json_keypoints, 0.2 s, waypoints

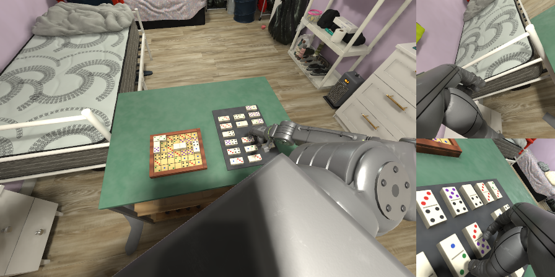R 313 -438 787, 0 -3 -100, 100 -3 0, 20, tips 12 16 104, 12 63 105, 5 36 62, -9 34 55, -18 32 50. L 433 364 1135, 0 0 -100, -100 0 0, 81, tips 13 10 103, 18 -89 104, 3 -90 105, -11 -90 102, -24 -88 86. Base. Head -35 57. Camera 109 -40 1416, 45 -31 -84, -57 -82 0
{"right": {"points": [312.9, -434.1, 907.4, 293.0, -437.5, 787.4, 333.4, -438.7, 787.5], "thumb": [12.2, 16.4, 104.4], "index": [12.0, 62.7, 105.1], "middle": [5.4, 36.2, 62.4], "ring": [-8.7, 34.2, 55.4], "little": [-18.2, 32.3, 49.7]}, "left": {"points": [433.5, 364.1, 1254.8, 383.0, 363.9, 1134.9, 483.6, 363.9, 1134.7], "thumb": [12.7, 10.4, 103.3], "index": [17.7, -89.1, 104.2], "middle": [3.4, -89.5, 105.2], "ring": [-10.5, -90.1, 102.1], "little": [-23.7, -87.9, 85.7]}, "base": [0.0, 0.0, 0.000], "head": [-0.605, 0.993]}

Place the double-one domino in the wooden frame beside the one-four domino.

{"right": {"points": [279.2, -488.8, 892.8, 259.0, -484.1, 772.8, 298.1, -496.2, 772.7], "thumb": [12.4, 16.5, 104.5], "index": [12.0, 63.0, 105.1], "middle": [5.3, 36.3, 62.6], "ring": [-8.7, 34.3, 55.5], "little": [-17.9, 32.5, 49.3]}, "left": {"points": [433.5, 364.4, 1254.7, 383.0, 364.1, 1134.8, 483.6, 364.1, 1134.6]}, "base": [-0.1, 0.1, 0.000]}
